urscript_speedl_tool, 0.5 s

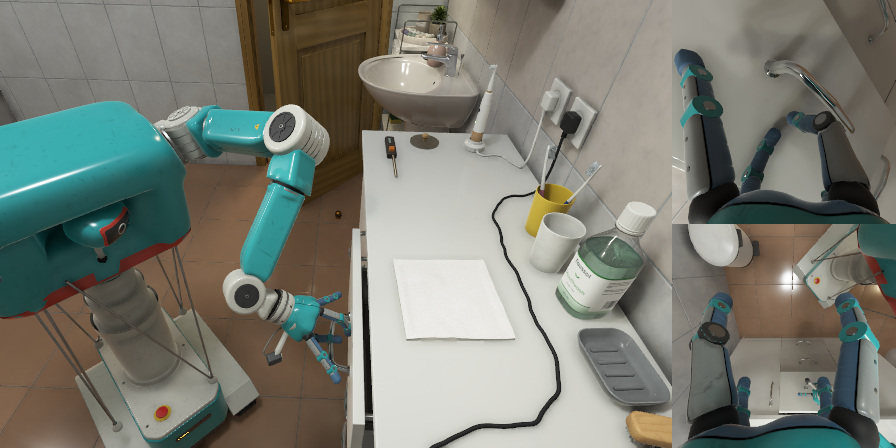R -481 374 282, 0 100 0, 73 0 68, 126, tips 0 -73 123, 72 0 123, 0 72 123, -72 0 123. L 22 652 439, 81 58 -2, -58 81 1, 14, tips 0 14 123, 93 0 111, 0 -14 123, -95 0 110. Camera 1402, 1 64 77, 100 -2 0

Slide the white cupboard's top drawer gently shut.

speedl(in_tool([0.000, 0.000, 0.000, 0.00, 0.00, 0.00]), a=5) # right
rq_move(0) # right
set_thumb([0.000, 0.000, 0.000]) # right
set_index([0.000, 0.000, 0.000]) # right
set_middle([0.000, 0.000, 0.000]) # right
set_ring([0.000, 0.000, 0.000]) # right
speedl(in_tool([0.001, -0.043, 0.060, 0.00, 0.00, 0.00]), a=5) # left
rq_move(211) # left
set_thumb([0.000, 0.000, 0.000]) # left
set_index([0.000, 0.000, 0.000]) # left
set_middle([0.000, 0.002, 0.000]) # left
set_ring([0.000, 0.000, 0.000]) # left
